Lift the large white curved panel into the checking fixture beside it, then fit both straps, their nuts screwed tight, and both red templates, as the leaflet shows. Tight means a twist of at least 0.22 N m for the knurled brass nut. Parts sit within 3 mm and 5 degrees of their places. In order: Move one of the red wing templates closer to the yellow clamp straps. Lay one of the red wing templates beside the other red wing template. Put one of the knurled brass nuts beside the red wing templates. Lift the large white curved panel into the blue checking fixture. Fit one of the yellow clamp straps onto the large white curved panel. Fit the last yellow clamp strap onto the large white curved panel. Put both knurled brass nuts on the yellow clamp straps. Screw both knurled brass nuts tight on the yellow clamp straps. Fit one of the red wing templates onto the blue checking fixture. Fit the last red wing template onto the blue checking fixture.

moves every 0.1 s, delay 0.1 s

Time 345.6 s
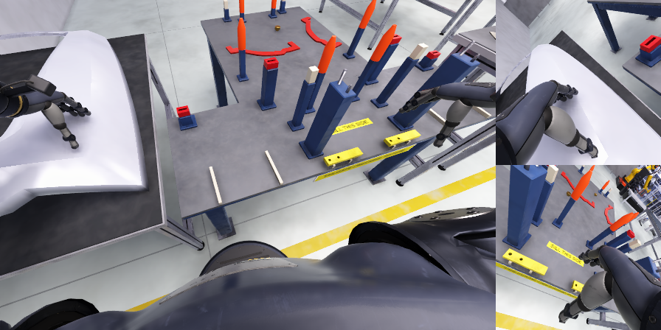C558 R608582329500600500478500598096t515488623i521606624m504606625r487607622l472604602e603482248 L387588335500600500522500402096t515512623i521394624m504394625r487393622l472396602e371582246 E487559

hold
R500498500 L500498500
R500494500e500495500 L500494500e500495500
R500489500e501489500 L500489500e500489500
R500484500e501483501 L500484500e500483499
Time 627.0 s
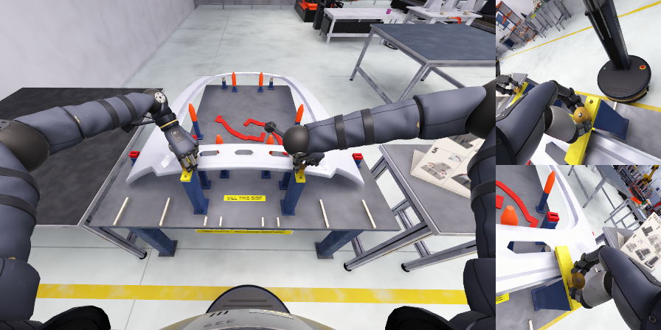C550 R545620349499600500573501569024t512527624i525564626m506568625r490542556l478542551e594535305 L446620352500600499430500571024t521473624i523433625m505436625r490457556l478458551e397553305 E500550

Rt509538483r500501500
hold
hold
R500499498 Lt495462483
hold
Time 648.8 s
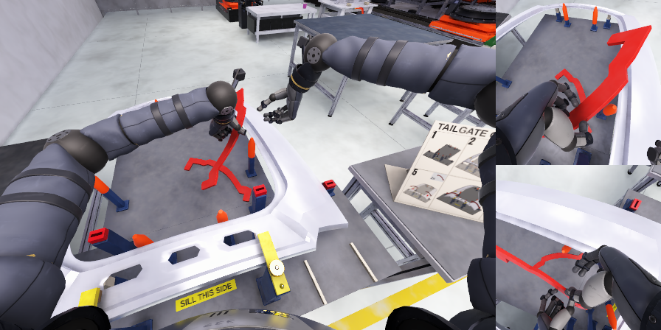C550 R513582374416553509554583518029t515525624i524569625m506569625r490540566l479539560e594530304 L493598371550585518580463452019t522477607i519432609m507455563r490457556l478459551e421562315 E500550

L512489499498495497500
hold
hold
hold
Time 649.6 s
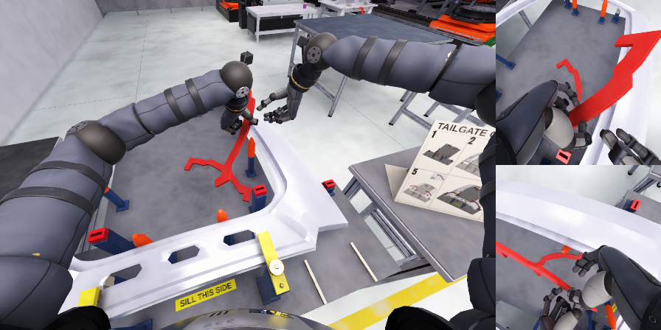C550 R513582374416553509554582518030t515525624i524570625m506569625r490540566l479539560e594530304 L499594371553583519581458460019t520477607i521431609m507455563r490457556l478459551e424561316 E500550

hold
hold
R500500500
R498501501500500498500
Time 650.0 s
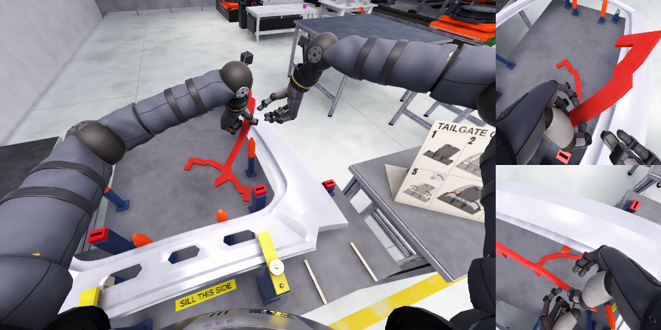C550 R514582374416553509554582518030t515525624i524570625m506569625r490540566l479539560e594530304 L499594371553583519581458460019t520477607i521431609m507455563r490457556l478459551e425561316 E500550

R489503503498499493500
R480505505496497488500
R477506505496497488500
R480508504498499491500
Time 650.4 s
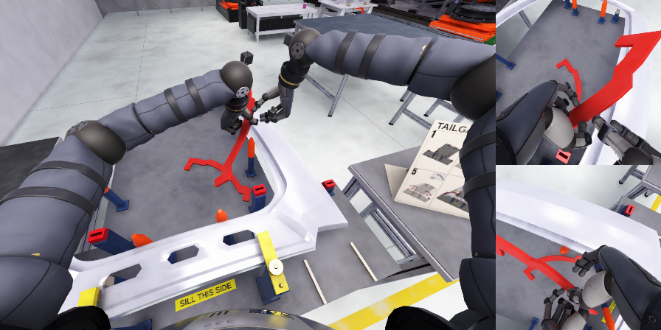C550 R507584376423564504564575517030t515525624i524570625m506569625r490540566l479539560e582528309 L499594371553583519581458460019t520477607i521431609m507455563r490457556l478459551e425561316 E500550

R486509502e479498506
R490509500500500499500
R491508499
R491509500
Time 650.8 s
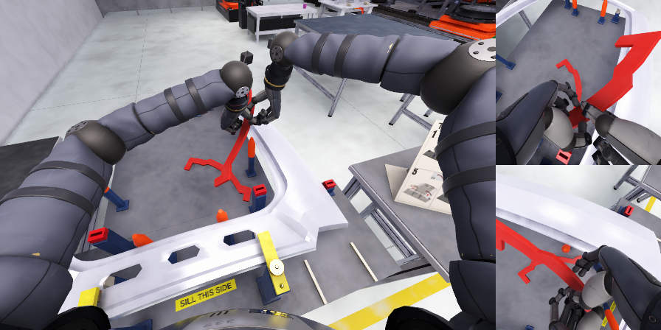C550 R502588376426567503567573516030t515525624i524570625m506569625r490540566l479539560e574528312 L499594371553583519581458460019t520477607i521431609m507455563r490457556l478459551e424561316 E500550

R494505500
hold
Lt502480492i501522485
Rt500504500i500495500m500496500
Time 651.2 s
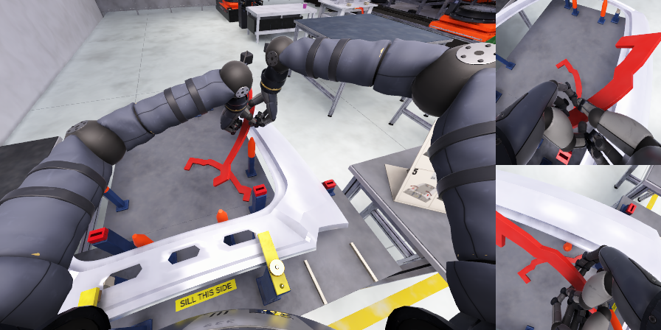C550 R500590376426567503567573516030t515525624i524570625m506569625r490540566l479539560e574529312 L499594371553583519581458460019t519477607i519431609m507455563r490457556l478459551e425561316 E500550

hold
Rt500504500i500495500m500496500
Rt500503500i500495500m500496500
Rt500503500i500495500m500496500
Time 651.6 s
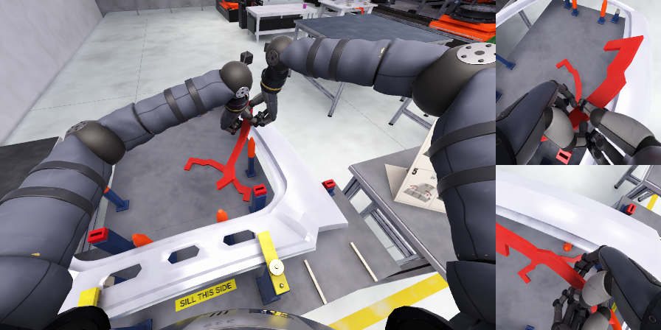C550 R501590376426567503567573516020t515529624i524564625m506564625r490540566l479539560e574529312 L499594371553583519581458459019t521477608i517432609m507455563r490457556l478459551e424561316 E500550

Rt500503500i500495500m500496500 Lt499479491i505521486
Rt500503500i500495500m500496500
Rt500503500i500495500m500496500
Rt499504500i500500499m500495500
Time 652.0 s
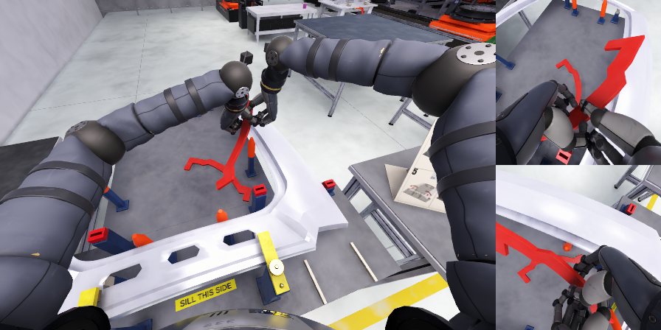C550 R501590376426567503567573516012t516532624i524559626m506559625r490540566l479539560e574529312 L499594371553583519581458459019t521477608i517432609m507455563r490457556l478459551e424561316 E500550

Ri500501499m500495500
Rt500504500i500501500m499500500
Rt500504500i500501500m500501499
Rt500504500m500501499 Lt498480491
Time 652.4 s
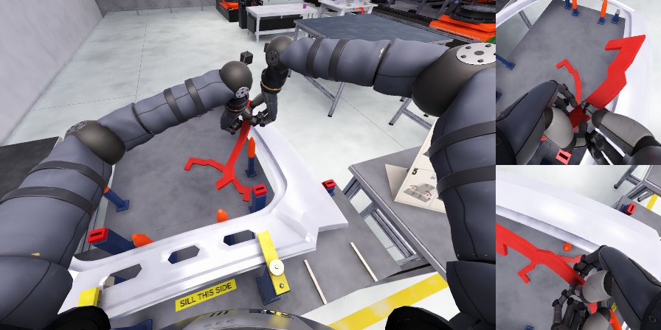C550 R501590376426567503567573516007t515537624i524560625m506558625r490540566l479539560e574529312 L499594371553583520581458459019t521477608i517432609m507455563r490457556l478459551e424561316 E500550

Rt500504500
Rt500500499
Rt501507497i499495499m500496498r500500499l500500499
Rt502514495i498492498m499492497r500500497l500500497 L500499499
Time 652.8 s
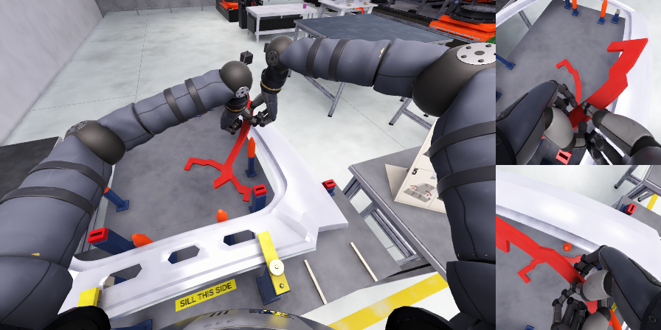C550 R500590376426567503567573516006t515539624i524560625m506559625r490540566l479539559e574529312 L499594371553583519581458460019t520477608i517432609m507455563r490457556l478459551e424561316 E500550

Rt502518493i498490497m499490496l501500497
Rr500500497
Rr500500497l501501498
Rr500500497l500500498
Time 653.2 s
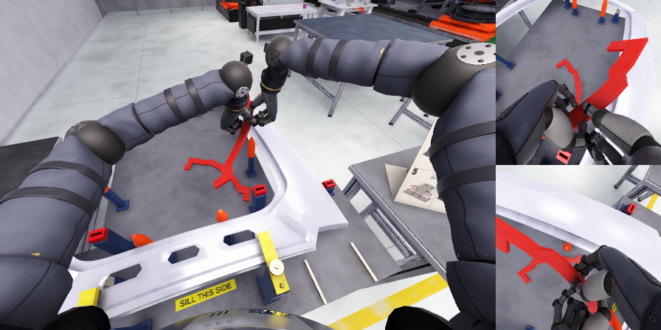C550 R500590376426567503567573516003t515540623i523559625m506558625r490540562l479539556e574529312 L499594371553583519581458460019t520477608i517432609m507455563r490457556l478459551e424561316 E500550

Rr500500497l500500498
Rr500500497l500500498
Lt498480491i505522485
Rr500501498l500501498
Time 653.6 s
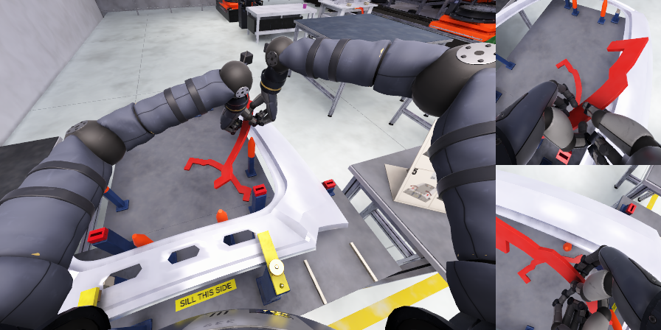C550 R500590376426567503567573516003t515540623i523559625m506558625r490540559l479540554e574529312 L499594371553583519581458460019t520477608i517432609m507455563r490457556l478459551e424561316 E500550

R499499500
hold
Rt502516494r499501498l500501499
hold
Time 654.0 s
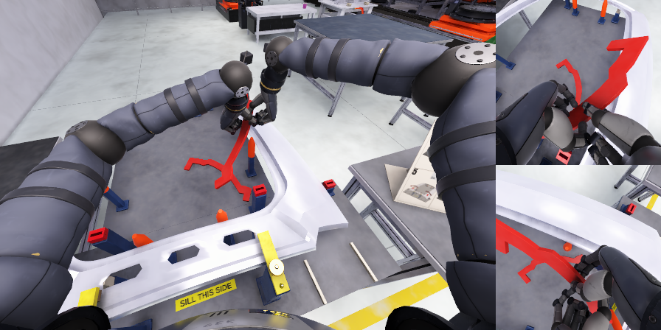C550 R500590376426567503567573516003t515540623i523559625m506558625r490541557l478541552e573529312 L499594371553583519581458460019t520477608i517432609m507455563r490457556l478459551e424561316 E500550

Lt497480492
Rr500502499l500501499 Lt498480493i504521487
L501500499t498490497i502511494
Lt500501500i497500500
Lt503503500i490499499
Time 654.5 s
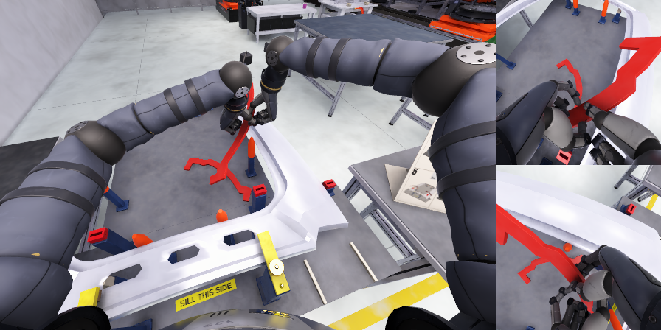C550 R501589376426567503567573516003t514540623i523558625m506558625r490543556l478542551e574529312 L498594371553583520581458460018t515475607i524430610m507455563r490457556l478459551e424561316 E500550

R499500500 Lt504505500i497498499
Lt501505500i499496499
Lt498509502i498490500m500501504r500501502l500501502
Lt497511504i498490502m500500506r500502506l500501503
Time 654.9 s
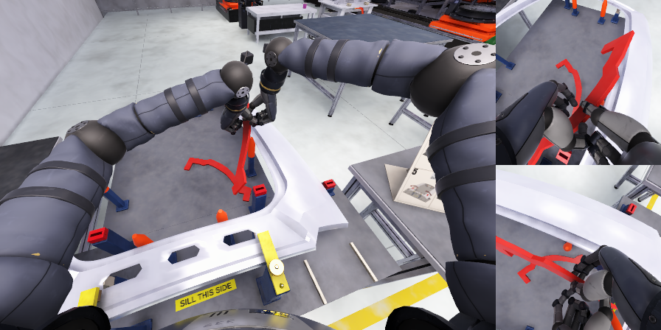C550 R500590376426567503567572516004t514539624i523557625m506558625r490543556l478542551e573529312 L499594371553583520581458460024t519480607i517428608m507455563r490457556l478459551e424561316 E500550

Lt497511504i499493502m500500506r500501504l501503504
Lt496508503m500500506r500503504l501501505
Lt497505502m500501505r500502504
L498497499t497502501l500500503
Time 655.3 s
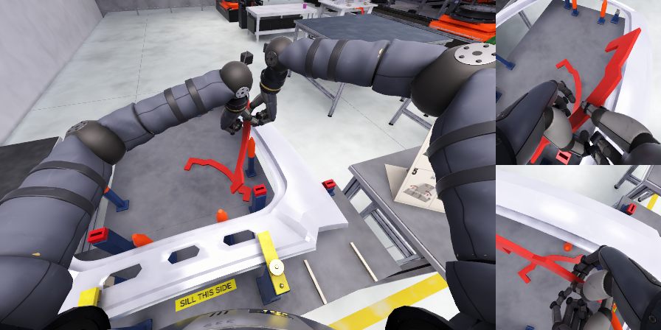C550 R500590376426567503567573516004t514539624i523557625m506558625r490543556l478542551e573529312 L499594371553583519581458459039t514492612i515419610m507456571r490460562l479461556e424561316 E500550

L496494498t501497500i500501500
L494490497t502494497m500500501r500500502l500500502
L491486497
L488482496r500499501
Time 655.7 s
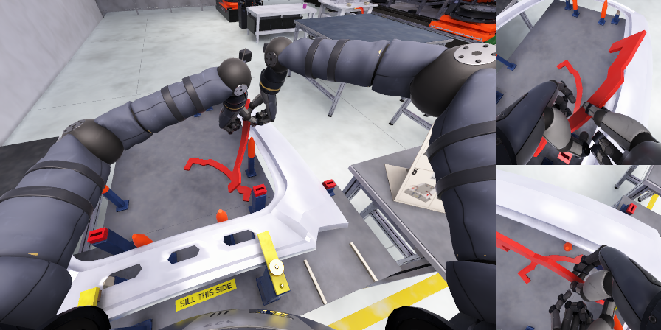C550 R500590376426567503567573516004t514539624i523557625m506558625r490543556l478542551e573529312 L497591370552583520581458460035t515488611i515420610m507457574r490461565l479461559e422560315 E500550

L487478494r500499501
L486476493
L485476493e487486497
L489483496
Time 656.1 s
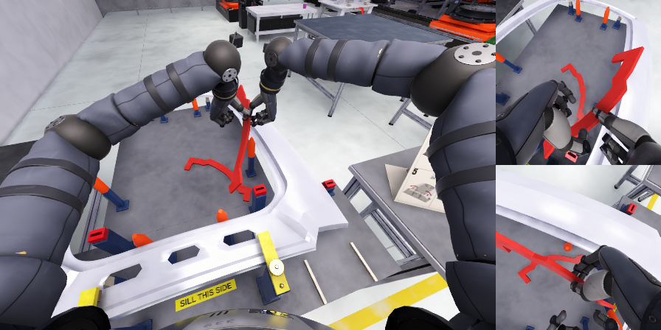C550 R500590376426567503567572516004t514539624i523557625m506558625r490543556l478542551e573529312 L491581368553583520581458460034t515487610i515420610m507457574r490460566l479461560e417555314 E500550

L495492498
hold
hold
R502496499501499500500t502518493i499494498 L498500499500502501500
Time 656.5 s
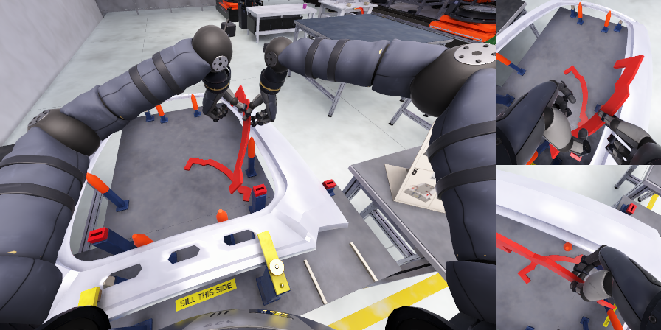C550 R500590376426567503567572516004t514539624i523557625m506558625r490543556l478542551e573529312 L489578367553583520581458460034t515487610i515420610m507457574r490460566l479461560e416554314 E500550

R509485494505493497500 L484499496505511506500
R517472490510486493500 L469498492510520511500
R521464486512483492500 L461498489512525513500
R523462485513483492500 L461498489511526513500
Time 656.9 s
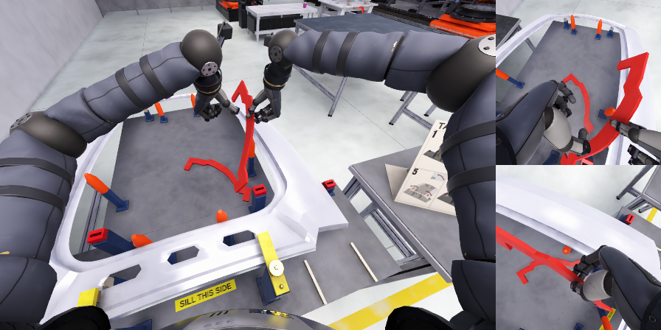C550 R505583374431572500568565533004t514539624i523558625m506558625r490543556l478542551e580522308 L480578365547587517575472440034t515487610i515420610m507457574r490460566l479461560e403553308 E500550

R525463485513483492500e526475479 L462499490510526513500e456497471
R527465485512483491500 L463499491510527513500e457496467
R525473486512483491500 L462499491509528513500
R522482487511482492500 L462499491508528513500
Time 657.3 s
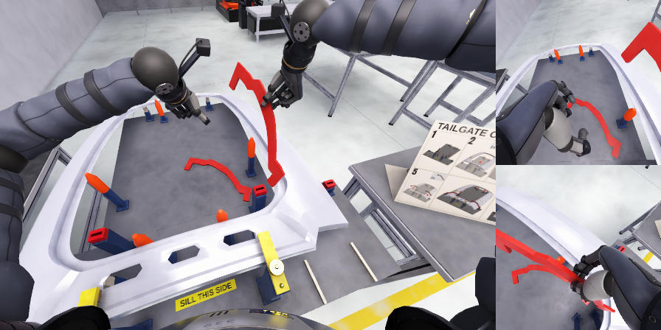C550 R517568367441581498564547561004t514539624i523558625m506558625r490543556l478542551e592513298 L462578361535592515547496412034t515487610i515420610m507457574r490460566l479461560e384553295 E500550

R524491486510481492500 L461499491507528512500
R528496485510481492500 L462499491506528512500
R529504484509481493500 L462499491505528512500
R526511485507480493500 L463498491504529512500
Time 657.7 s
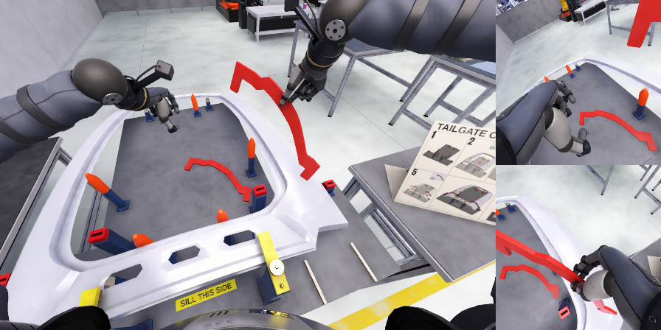C550 R528566361453588497548529583003t514540624i523558625m506558625r490543556l478542551e605515290 L445578358523597512506511401034t515487610i515420610m507457574r490460566l479461560e371553277 E500550

R522521488507480493500 L462498491503529511500
R518530490507480493500e521517487 L461499492502530511500
R516534491506479493500e518517489 L461500492501530511500
R516533491505479493500 L464499492501528510500
